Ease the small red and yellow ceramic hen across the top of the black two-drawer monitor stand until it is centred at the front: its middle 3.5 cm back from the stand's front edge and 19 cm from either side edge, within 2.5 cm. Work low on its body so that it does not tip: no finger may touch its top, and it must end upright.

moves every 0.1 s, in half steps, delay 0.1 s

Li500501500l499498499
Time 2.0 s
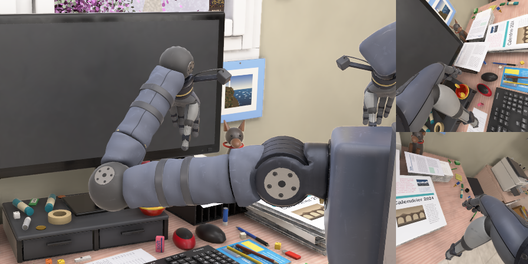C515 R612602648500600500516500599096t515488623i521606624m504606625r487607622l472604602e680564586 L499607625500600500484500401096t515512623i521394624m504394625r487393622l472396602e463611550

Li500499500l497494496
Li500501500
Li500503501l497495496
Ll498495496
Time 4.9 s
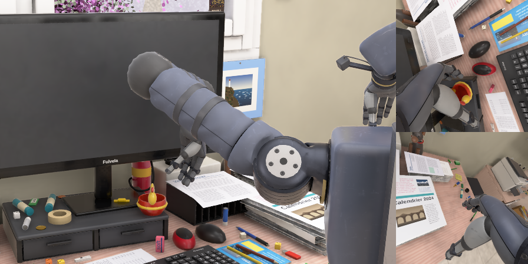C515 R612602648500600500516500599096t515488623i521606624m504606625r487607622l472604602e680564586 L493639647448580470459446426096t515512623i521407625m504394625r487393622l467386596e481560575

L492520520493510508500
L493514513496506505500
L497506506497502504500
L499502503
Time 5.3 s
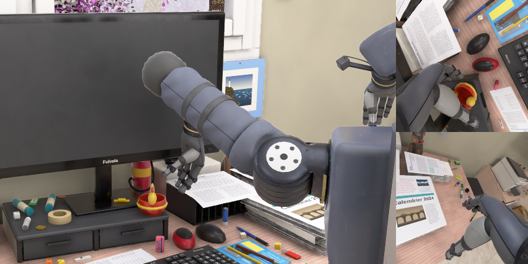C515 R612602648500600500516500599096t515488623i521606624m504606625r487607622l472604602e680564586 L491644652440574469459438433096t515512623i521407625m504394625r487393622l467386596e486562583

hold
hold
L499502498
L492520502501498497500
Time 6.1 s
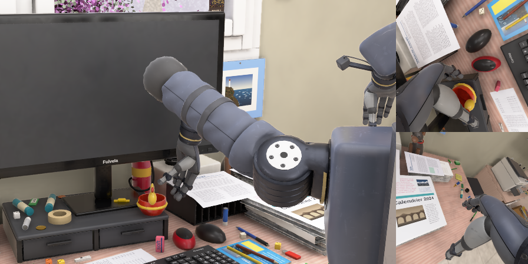C515 R612602648500600500516500599096t515488623i521606624m504606625r487607622l472604602e680564586 L488651653441574468460438432096t515512623i521407625m504394625r487393622l467386596e487565585

L469510487500500500500
L468500485
L467500483
L461500482
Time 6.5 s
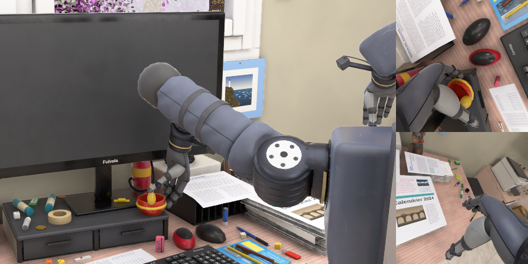C515 R612602648500600500516500599096t515488623i521606624m504606625r487607622l472604602e680564586 L481654651441574468460438432096t515512623i521406625m504394625r487393622l467386596e483568583

L456500480
L453500479
L452498477
L451498478
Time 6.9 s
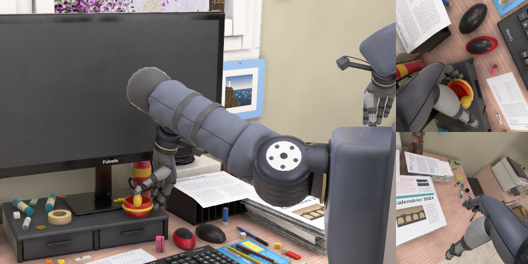C515 R612602648500600500516500599096t515488623i521606624m504606625r487607622l472604602e680564586 L472654647441574468460438432096t515512623i521406625m504394625r487393622l467386596e478569577

L451500478
L451500480
L452500477
L452500477
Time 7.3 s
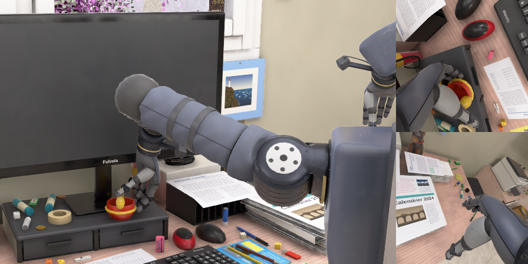C515 R612602648500600500516500599096t515488623i521606624m504606625r487607622l472604602e680564586 L462654643441574468460438432096t515512623i521406625m504394625r487393622l467386596e473572571

L453500479
L457498482
L462498484
L470500486
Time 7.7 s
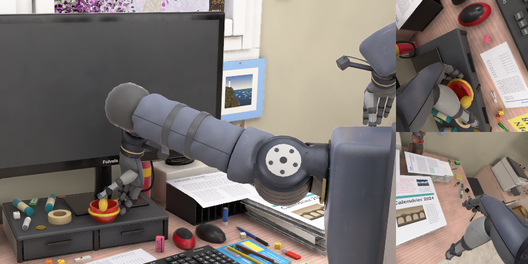C515 R612602648500600500516500599096t515488623i521606624m504606625r487607622l472604602e680564586 L452654638441574468460438432096t515512623i521406625m504394625r487393622l467386596e469575565

L479500490
hold
hold
hold
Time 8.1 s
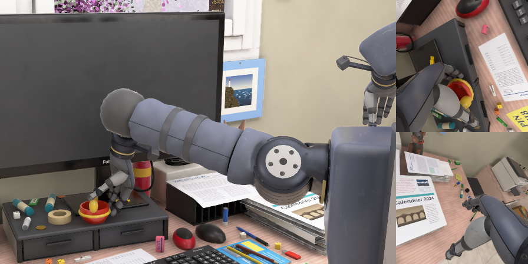C515 R612602648500600500516500599096t515488623i521606624m504606625r487607622l472604602e680564586 L447654636441574468460438432096t515512623i521406625m504394625r487393622l467386596e467577563

hold
L513490503i500492500l505509507
L526480507i500488499
L539460505l503507505
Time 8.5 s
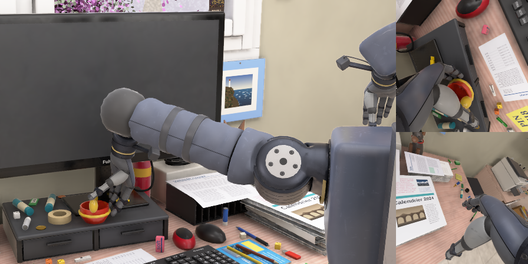C515 R612602648500600500516500599096t515488623i521606624m504606625r487607622l472604602e680564586 L448654636441574467460438432096t515512623i521404626m504394625r487393622l468388597e468577563

L545442495
L544424477
L539416462
L532422454
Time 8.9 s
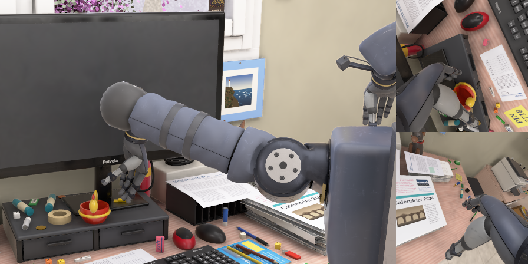C515 R612602648500600500516500599096t515488623i521606624m504606625r487607622l472604602e680564586 L457642635441574468460438432096t515512623i521394624m504394625r487393622l472395602e467574559

L527436452
L520456460
L513474473
L506488486
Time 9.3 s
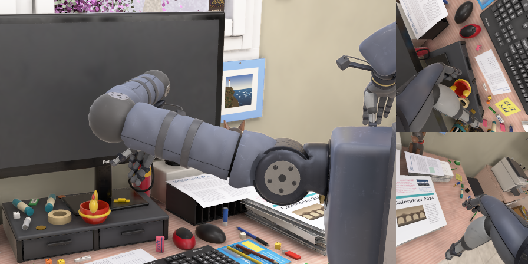C515 R612602648500600500516500599096t515488623i521606624m504606625r487607622l472604602e680564586 L463628626441574469460439432096t515512623i521394624m504394625r487393622l472395602e463577550

hold
hold
hold
hold
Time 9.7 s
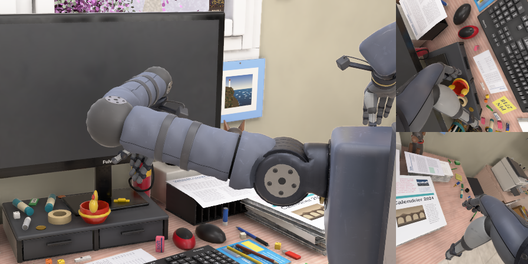C515 R612602648500600500516500599096t515488623i521606624m504606625r487607622l472604602e680564586 L464627624441574468460438432096t515512623i521394624m504394625r487393622l472395602e463578549

hold
hold
hold
hold
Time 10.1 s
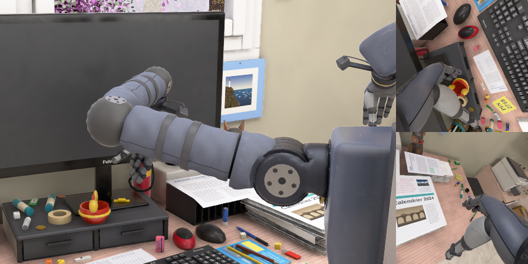C515 R612602648500600500516500599096t515488623i521606624m504606625r487607622l472604602e680564586 L464627624441574468460438432096t515512623i521394624m504394625r487393622l472395602e463578549

hold
hold
hold
hold
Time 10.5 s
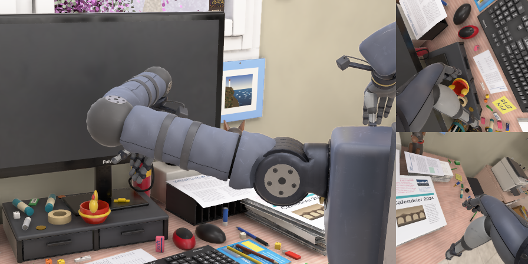C515 R612602648500600500516500599096t515488623i521606624m504606625r487607622l472604602e680564586 L463627624441574468460438432096t515512623i521394624m504394625r487393622l472395602e463578549

done
